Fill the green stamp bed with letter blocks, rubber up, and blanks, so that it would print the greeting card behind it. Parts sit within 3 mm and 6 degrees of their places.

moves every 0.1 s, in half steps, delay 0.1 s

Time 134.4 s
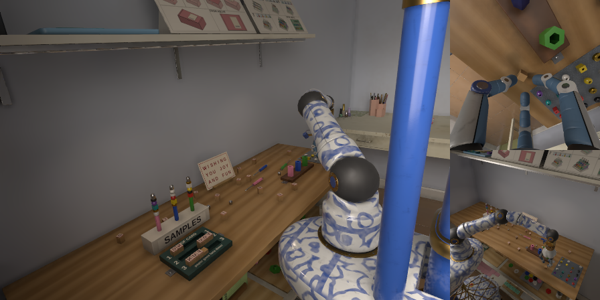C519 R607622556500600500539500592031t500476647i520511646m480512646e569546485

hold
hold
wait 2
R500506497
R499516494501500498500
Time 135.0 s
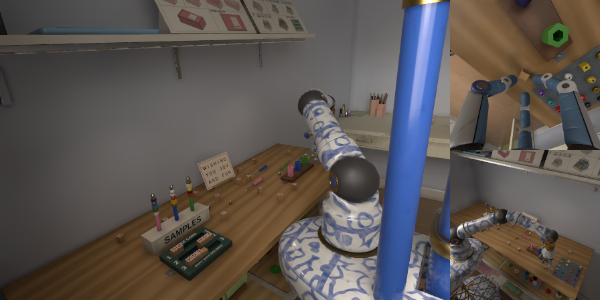C519 R607622556500600500539500592031t500476647i520511646m480512646e569545485

R499526494
R498530496
R500530497
R500526497
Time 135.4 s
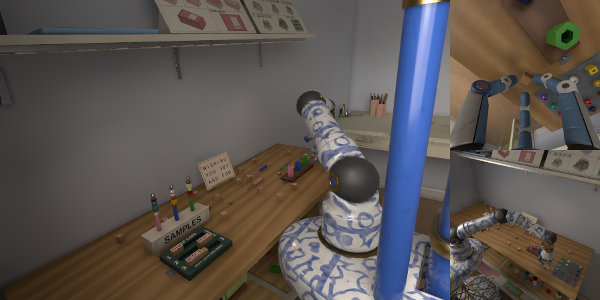C519 R607628555500600500539500592031t500476647i520511646m480512646e567546486

R501518498
R500512500
R500506500
Re493506502
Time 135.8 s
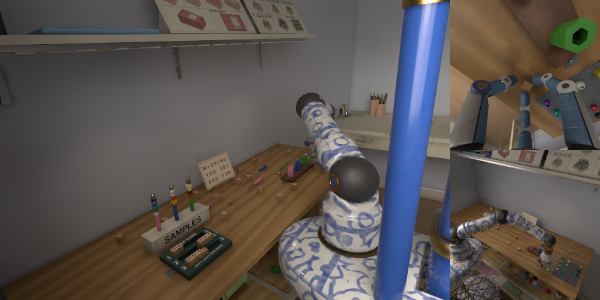C519 R607632554500600500539500592031t500476647i520511646m480512646e567547486

hold
Rt500506500i495498500m505497500
R500500500t500511500i491495500m509495500
Rt500512500i490495500m510494500
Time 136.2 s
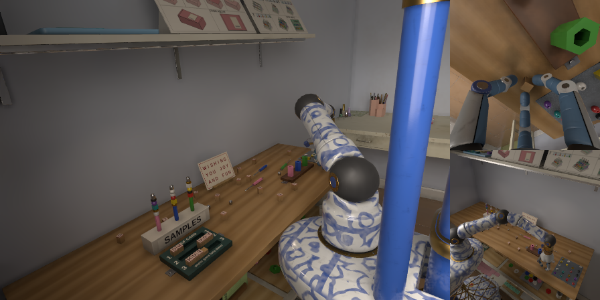C519 R607632554500600500539500592026t500479647i519510646m482510647e567548486

Rt500503499i497498499m503498499
Rt500502498i494498496m506497496
Rt500504496i490495493m510495493
hold
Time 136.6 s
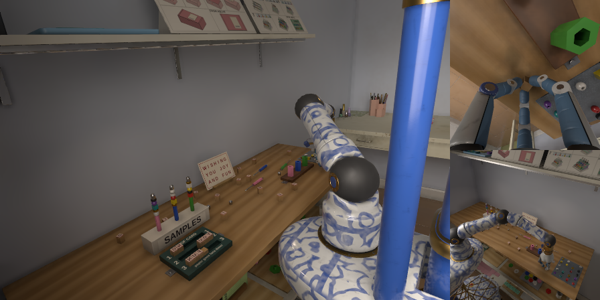C519 R607632554500600500539500592016t500486646i515507646m485507646e567548486

Ri491496495m510497495
Ri491497496
hold
hold
